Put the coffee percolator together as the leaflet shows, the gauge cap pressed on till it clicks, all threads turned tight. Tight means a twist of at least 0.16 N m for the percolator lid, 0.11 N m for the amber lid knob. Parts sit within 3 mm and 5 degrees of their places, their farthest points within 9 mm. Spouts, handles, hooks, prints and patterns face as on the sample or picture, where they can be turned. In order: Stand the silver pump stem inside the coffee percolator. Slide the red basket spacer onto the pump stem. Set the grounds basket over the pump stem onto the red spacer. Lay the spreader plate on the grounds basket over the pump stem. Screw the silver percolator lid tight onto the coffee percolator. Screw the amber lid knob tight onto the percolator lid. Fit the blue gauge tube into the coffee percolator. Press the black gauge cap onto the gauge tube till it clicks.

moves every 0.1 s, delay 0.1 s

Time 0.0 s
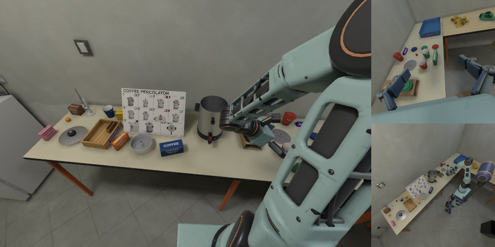C545 R596614340586550507508498400138e551507287

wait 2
B500502500
B501504500
B501507500
B501509500
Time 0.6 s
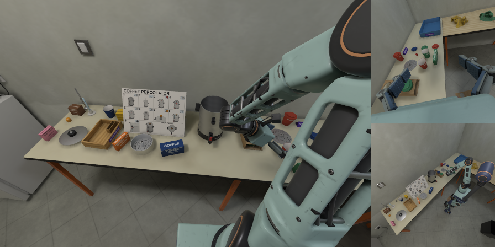C545 R596614340586550507508499400138e551507287

B501510500
B502512500
B503514500
B503516500
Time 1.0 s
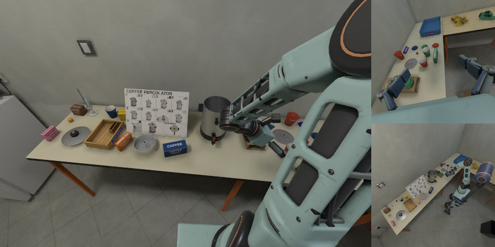C545 R595614340586550507508499400138e552507286

B503518500
B503520500
B503522500
B503523501
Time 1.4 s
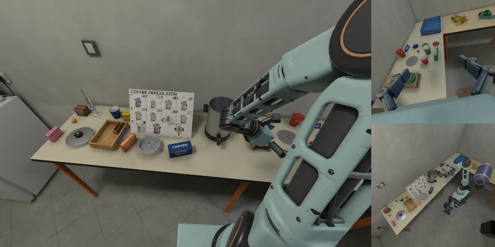C545 R595614340586550507508498400138e552507286

B503525501
B504527500
B505528500
B505529500
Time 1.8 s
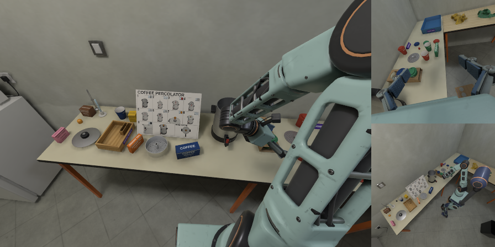C545 R596614340586550507508498400138e553507286

B505531500
B505532500
B505533500
B505535500
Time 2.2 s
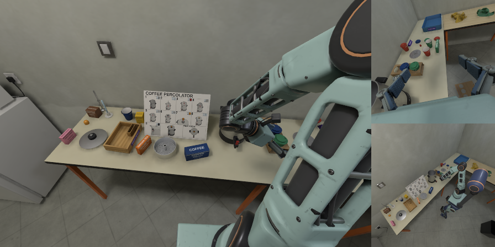C545 R596614340586550507508498400138e553507286

B505536500
B505537501
B506537501
B506538500
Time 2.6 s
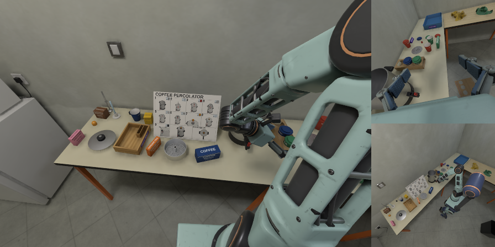C545 R595614340586550507508498400138e553507286

B506539500
B506539500
B506539500
B506540500
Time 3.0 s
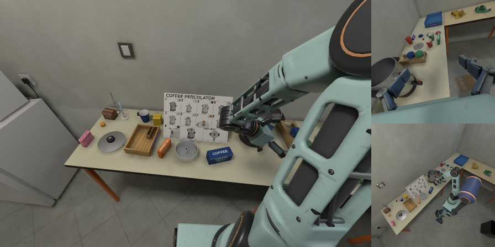C545 R596614340586550507508498400138e553507286

B506540501
B506540501
B506541500
B506540500
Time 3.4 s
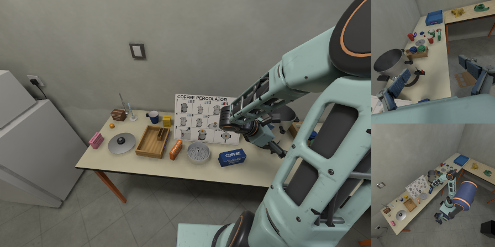C545 R596614340586550507508498400138e553507286

B506540500
B506539500
B506540500
B506539500
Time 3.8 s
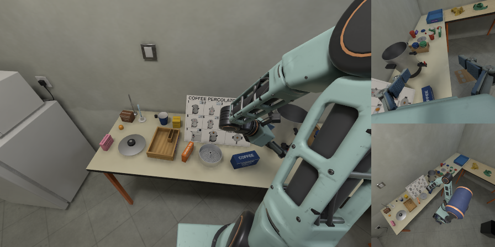C545 R595614340586550507508498400138e553507286

B506537500
B506537501
B505536501
B505535500
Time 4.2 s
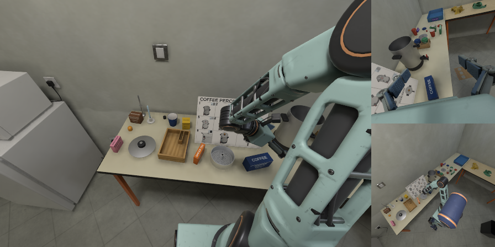C545 R595614340586550507508498400138e553507286

B505534500
B505533500
B505532500
B505530500
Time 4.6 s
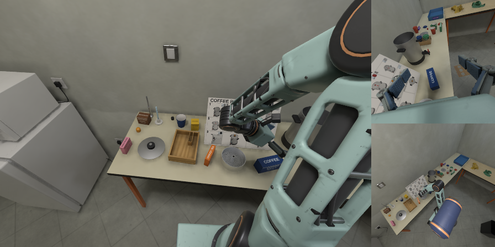C545 R596614340586550507508498400138e553507286

B504529500
B504527500
B504526501
B504524501
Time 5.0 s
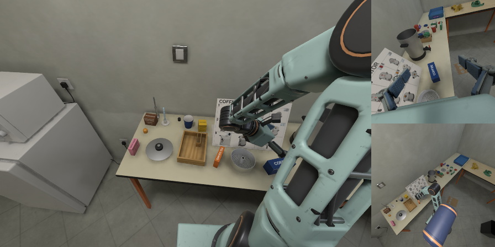C545 R596614340586550507508498400138e552507286

B503523500
B503521500
B503520500
B503517500
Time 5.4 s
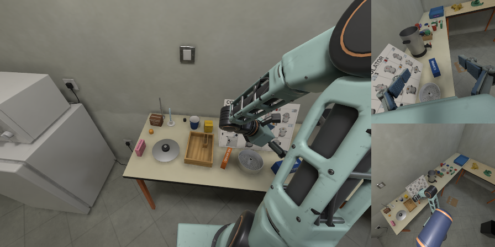C545 R596614340586550507508498400138e552507287

B502516500
B502514500
B502512500
B502509500
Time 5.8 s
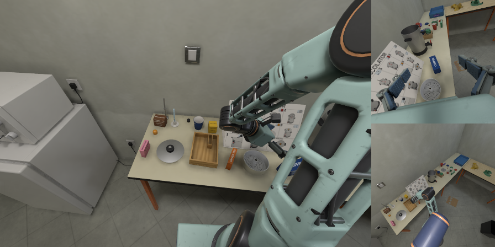C545 R596614340586550507508498400138e552507287

B501507500
B500505500
B500504500
hold
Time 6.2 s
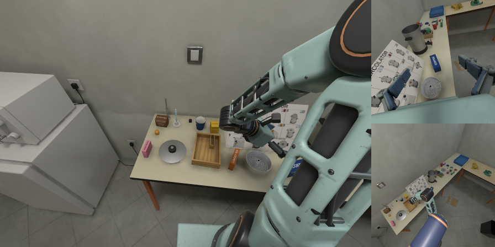C545 R596614340586550507508498400138e551507287

hold
hold
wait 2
R499500501
R496503508499498501500
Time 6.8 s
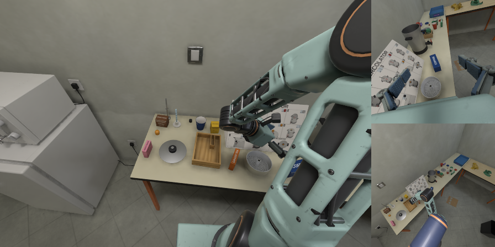C545 R596614340586550507508498400138e551507287

R489507521498495504500
R481512536497491507500e499505513
R471516550497487509500e497508519
R460519563496483510500e496511524
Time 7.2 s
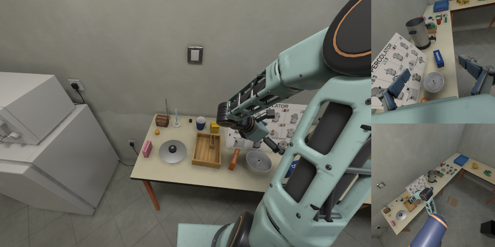C545 R591617349583555511516496401138e551509290

R449520573495480511500e494514529
R438520579495476511500e490517532
R425520585496472511500e485519534
R414518586497469510500e479522534
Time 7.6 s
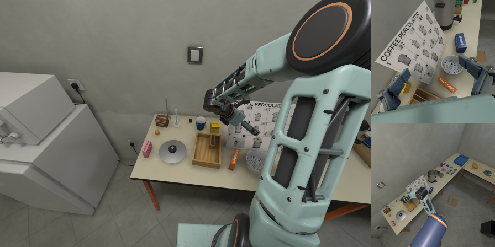C545 R570625379567569528544494410138e549515304

R407515583498467508500e474523533
R403512576500466506500e470524530
R402508566502467505500e468524525
R401505557504468503500e466524521
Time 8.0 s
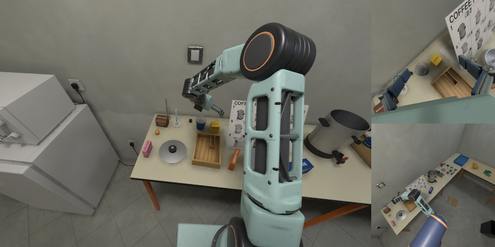C545 R531632415540577550580497440138e538527319

R407502546505470501500e466523517
R417500536506473500500e468520512
R428498527506477500500e472517508
R443497518505483500500e477513505
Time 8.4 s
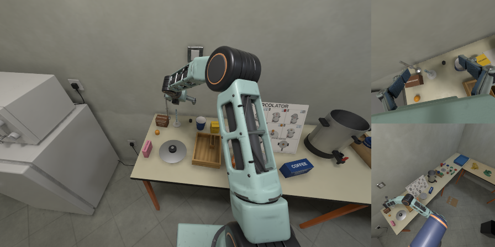C545 R491634437513575565598500480138e523537328

R460497511504488500500e484509502
R478498506503493500500
R493499503
R499500501501499501500
